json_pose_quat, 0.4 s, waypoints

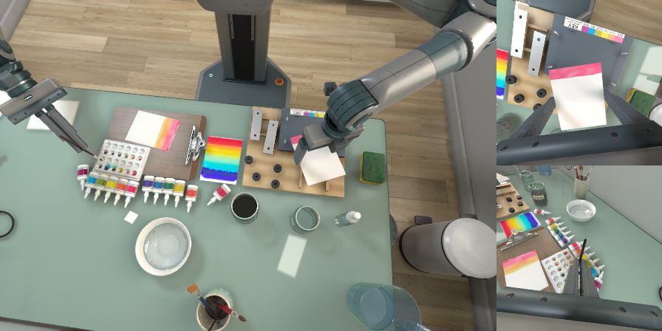R 652 -340 140, 48 48 -73, 71 -70 0, 5. L 578 304 83, 1 0 -100, -40 92 0, 113. Base. Camera 863 145 770, -31 -5 -95, -12 99 -1
{"right": {"position": [0.652, -0.340, 0.140], "rotation": [0.140, -0.859, -0.359, -0.338], "gripper": 0.005}, "left": {"position": [0.578, 0.304, 0.083], "rotation": [0.003, -0.204, 0.979, 0.000], "gripper": 0.113}, "base": [0.000, 0.000, 0.000]}

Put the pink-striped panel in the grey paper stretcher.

{"right": {"gripper": 0.000}, "left": {"position": [0.534, 0.301, 0.084], "rotation": [0.001, 0.289, 0.957, 0.001], "gripper": 0.111}}
